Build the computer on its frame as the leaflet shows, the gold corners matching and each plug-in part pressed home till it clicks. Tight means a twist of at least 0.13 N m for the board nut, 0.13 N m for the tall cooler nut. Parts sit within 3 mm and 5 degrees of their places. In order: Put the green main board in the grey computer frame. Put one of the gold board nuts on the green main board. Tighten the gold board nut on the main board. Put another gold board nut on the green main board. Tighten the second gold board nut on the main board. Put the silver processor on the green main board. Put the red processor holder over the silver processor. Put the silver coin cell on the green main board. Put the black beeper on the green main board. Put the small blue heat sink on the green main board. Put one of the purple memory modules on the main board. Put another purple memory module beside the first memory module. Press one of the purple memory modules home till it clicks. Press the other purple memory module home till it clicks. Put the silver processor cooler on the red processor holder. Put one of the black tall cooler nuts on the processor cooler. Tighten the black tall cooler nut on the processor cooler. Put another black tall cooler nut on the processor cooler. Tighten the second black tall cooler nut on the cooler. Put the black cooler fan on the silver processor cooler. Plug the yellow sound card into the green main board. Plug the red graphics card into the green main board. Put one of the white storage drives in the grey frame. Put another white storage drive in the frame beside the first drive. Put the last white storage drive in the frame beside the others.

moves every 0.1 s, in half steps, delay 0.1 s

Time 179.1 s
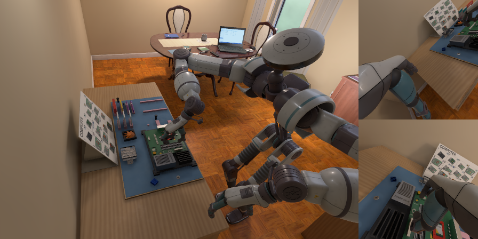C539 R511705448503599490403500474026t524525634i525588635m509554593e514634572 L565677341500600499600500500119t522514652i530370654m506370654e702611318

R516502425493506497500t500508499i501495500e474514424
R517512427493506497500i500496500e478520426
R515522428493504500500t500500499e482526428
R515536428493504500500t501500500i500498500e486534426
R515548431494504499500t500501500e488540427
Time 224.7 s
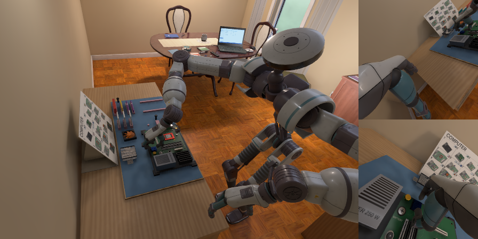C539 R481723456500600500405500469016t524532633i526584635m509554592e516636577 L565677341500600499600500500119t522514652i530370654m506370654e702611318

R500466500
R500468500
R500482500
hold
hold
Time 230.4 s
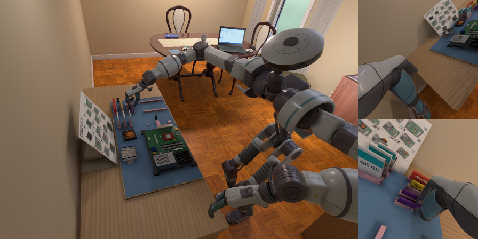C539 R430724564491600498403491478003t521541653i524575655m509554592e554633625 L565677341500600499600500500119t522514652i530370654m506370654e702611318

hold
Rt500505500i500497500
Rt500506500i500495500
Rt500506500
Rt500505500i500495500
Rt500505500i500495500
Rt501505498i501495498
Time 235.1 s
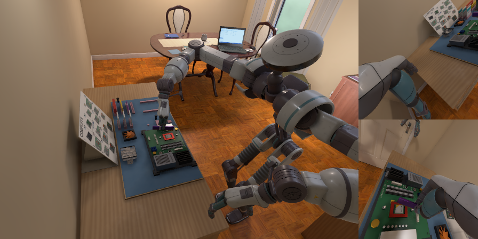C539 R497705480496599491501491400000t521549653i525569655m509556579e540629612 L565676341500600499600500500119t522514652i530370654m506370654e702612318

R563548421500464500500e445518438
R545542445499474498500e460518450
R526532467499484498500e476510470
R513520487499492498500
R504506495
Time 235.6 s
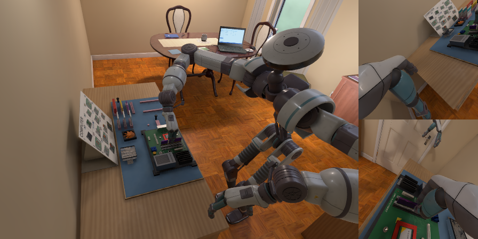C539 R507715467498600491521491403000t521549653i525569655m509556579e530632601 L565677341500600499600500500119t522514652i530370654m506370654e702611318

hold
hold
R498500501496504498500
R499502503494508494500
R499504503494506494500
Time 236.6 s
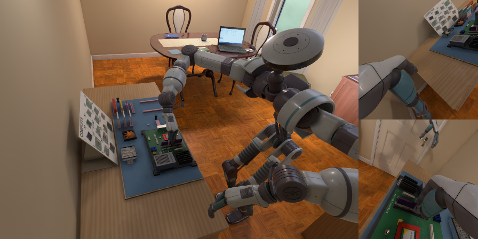C539 R507716467501599487518487402000t521549653i525569655m509556579e532634603 L565677341500600499600500500119t522514652i530370654m506370654e702611318

R500502500
R501502494
R501502494501500497500
R500504500
R502504503502500496500
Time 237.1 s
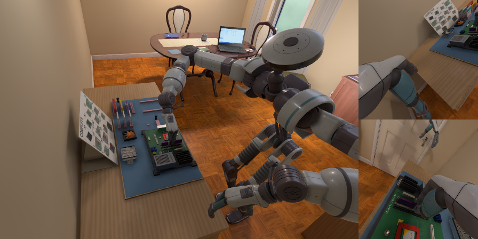C539 R507717467502599487518487402000t521549653i525569655m509556579e531635602 L565677341500600499600500500119t522514652i530370654m506370654e702611318

R505504504502500496500
R500504500
R494504499
R497504499
R503502501
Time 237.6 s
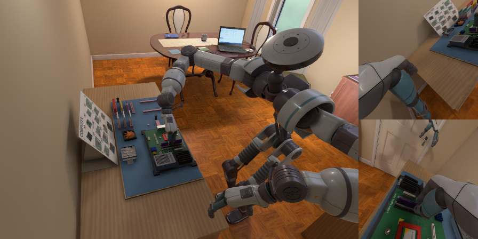C539 R507718467504599488517488402000t521549653i525569655m509556579e531635602 L565677341500600499600500500119t522514652i530370654m506370654e702611318

hold
hold
R500500500
hold
Rt505520492i504479491
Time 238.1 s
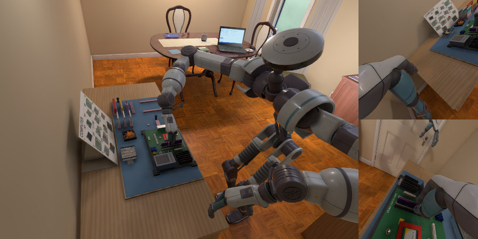C539 R507718467503599488517488402000t521549653i525569655m509556579e531635602 L565677341500600499600500500119t522514652i530370654m506370654e702611318

Rt502510497i501490496
Rt499500500i499500500
Rt499499500i499501500
Rt500499500i500501500
hold
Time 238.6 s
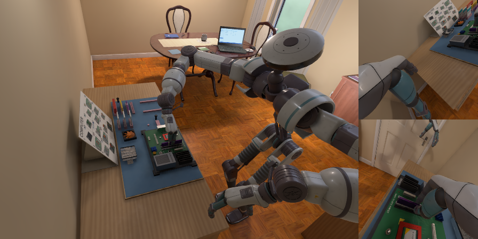C539 R508718467503599488517488402000t521547653i525571655m509556579e531635602 L565677341500600499600500500119t522514652i530370654m506370654e702611318

Rt500499500i499501500
Rt501496499i499503499
Ri499504499
Ri500502500m500500501
Rt500498501m500498505
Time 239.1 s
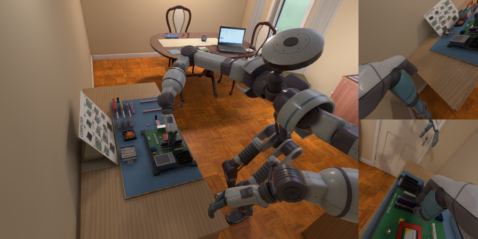C539 R507718467503599488517488402001t522543652i524575654m509556579e531635602 L565677341500600499600500500119t522514652i530370654m506370654e702611318

R500496500t500498501m500499509
R500490500m500499506
R500480500
R500472500i500501500m499500506
R492464510500504500500e507480507
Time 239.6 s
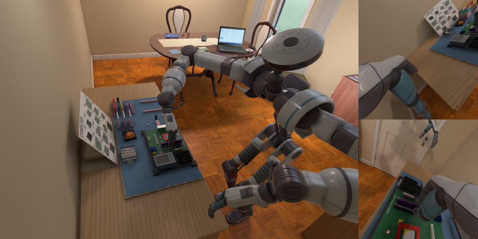C539 R507714467503599488517488402002t522542653i524574655m509554588e531634602 L565677341500600499600500500119t522514652i530370654m506370654e702611318

R479462523500510500500m500499504
R457462547500522500500m500500502
R435466576502536499500
R416466595500544500500m500501501e557480563
R412468600500546500500e560484559
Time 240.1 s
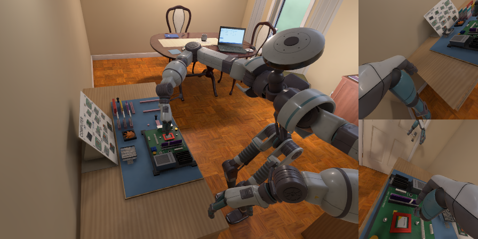C539 R494705481501599488494488401002t522542653i524575655m508554593e541629613 L565677341500600499600500500119t522514652i530370654m506370654e702611318

R414470599501544502500e553488549
R412468595501546502500
R415484598503546501500
R412476595503546501500
R413486597503546501500e527494520
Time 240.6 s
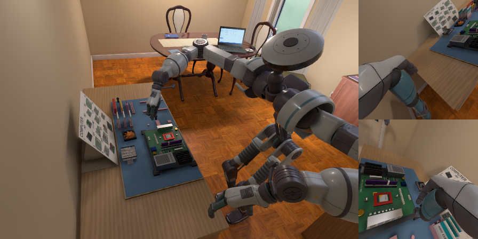C539 R471698507496599489455489411003t522542653i524575655m509554593e553628624 L565676341500600499600500500119t522514652i530370654m506370654e702611318

R413492597503546501500e523492516
R411500598503546501500
R413510597503546501500
R413522597504546502500
R413536597504546502500
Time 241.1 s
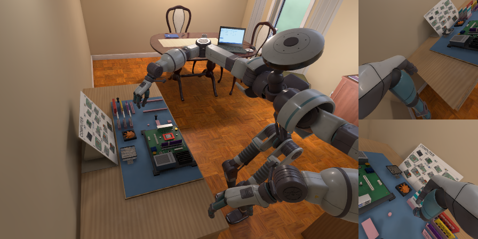C539 R448698532493599492424490436003t522542653i524575655m509554593e557628627 L565677341500600499600500500119t522514652i530370654m506370654e702611318

R412552595503546501500e482502488
R412564595503546501500e477502484
R415568590504542502500e471508478
R426570581503538501500e468516476
R442556561503530501500e470510476
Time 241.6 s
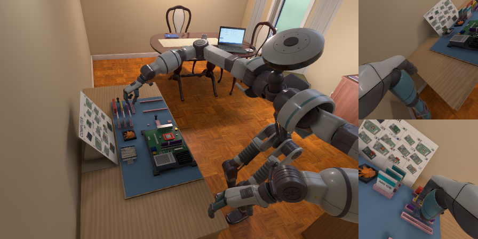C539 R426713556492600496405491470003t522542653i524575655m509554593e551629623 L564676341500600499600500500119t522514652i530370654m506370654e702611318

R464548540503520501500
R479524519502510503500
R493514507
hold
hold
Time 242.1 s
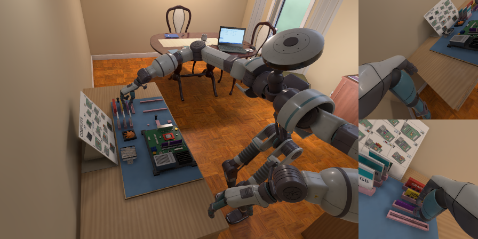C539 R421719562491600497403491479003t522542653i524575655m509554593e548631620 L565677341500600499600500500119t522514652i530370654m506370654e702611318

R502504499
R501514497
R501522497
R499522498
R500516500
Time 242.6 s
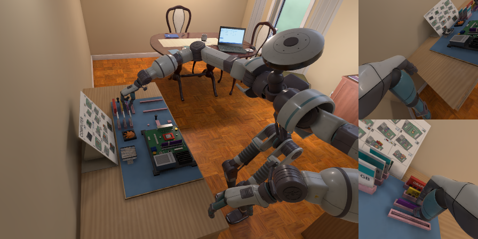C539 R421723561491600498403491479003t522542653i524575655m509554593e547632620 L565677341500600499600500500119t522514652i530370654m506370654e702611318

R500510500
R500506500
hold
R500502500
hold
hold
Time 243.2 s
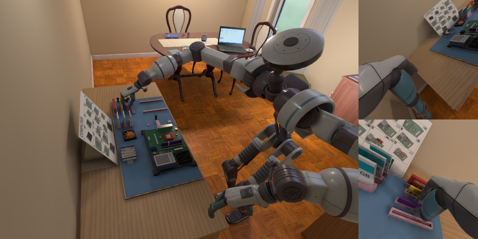C539 R421725561491600498403491479003t522542653i524575655m509554593e547633619 L565677341500600499600500500119t522514652i530370654m506370654e702611318

Rt500501500i500499500
Rt500504500i500496500
hold
Rt500504500i500495500
Rt499504500i500495500
Rt500504500i501495500
Rt500503499i500496499
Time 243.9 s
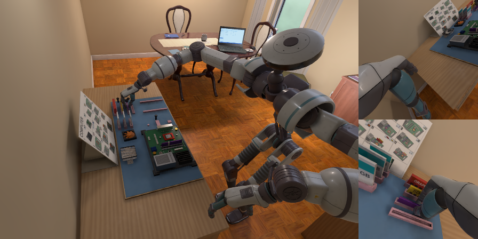C539 R421725561491600498403491479000t521546653i524570655m509554593e547633619 L565677341500600499600500500119t522514652i530370654m506370654e702611318

Rt501511496i502488495m500500497
Rt502519492i503480491m500499496
Rt503522491i504478490
Rm500500496
Ri504479491m500500496
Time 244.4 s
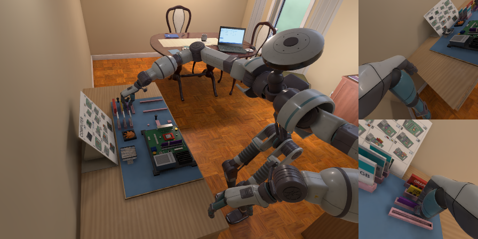C539 R421725561491600498403491479000t522548652i525568654m509554589e547633619 L565677341500600499600500500119t522514652i530370654m506370654e702611318

Rm500500496
Rm500500496
hold
Rm500500496
hold
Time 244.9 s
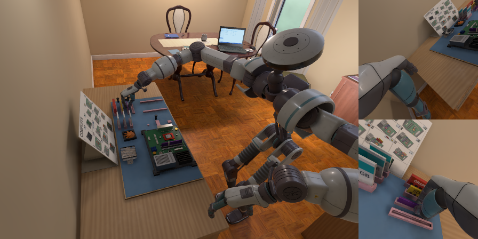C539 R421725561491600498403491479000t522548652i525568654m509554583e547633619 L565677341500600499600500500119t522514652i530370654m506370654e702611318

Rm500501497
hold
R500498500
R500496500m500501499
R500494500
R502492499
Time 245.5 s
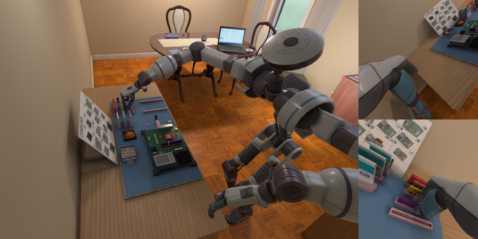C539 R421724561491600498403491479000t522548652i525568654m509556579e547633619 L565677341500600499600500500119t522514652i530370654m506370654e702611318

R502488499
R500484500
R500482500
R500488500
hold
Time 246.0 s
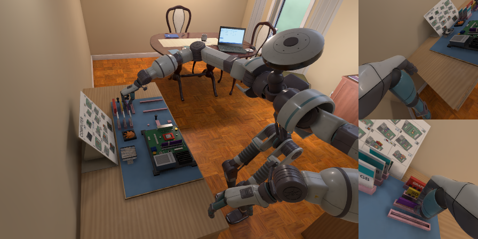C539 R421721561491600498403491479000t522548652i526568654m509556579e548632620 L565677341500600499600500500119t522514652i530370654m506370654e702611318

hold
R510484486502494499500
R525466469502486499500
R550446441502474499500e521482517
R571436418502464496500e521478517
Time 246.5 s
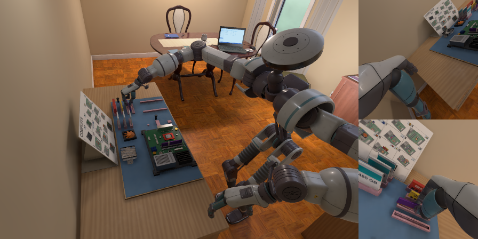C539 R426715555492600498405491469000t522548652i526568654m509556579e550630622 L564677341500600499600500500119t522514652i530370654m506370654e702611318

R581420405504460495500t504521492e519478514
R583410404504458495500e519482514
R580402403502456496500e509478506
R583408404503456493500
R580402403503458493500
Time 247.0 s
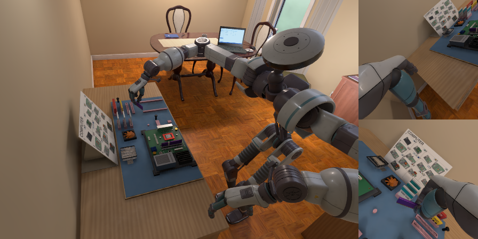C539 R448692531494600499423495437000t522548652i526568654m509556579e554625625 L565677341500600499600500500119t522514652i530370654m506370654e702611318

R582402402504458495500
R582402402504458495500e482470483 Le500502500
R582406402504456495500e476464477
R580418403504456495500
R580438403504458495500
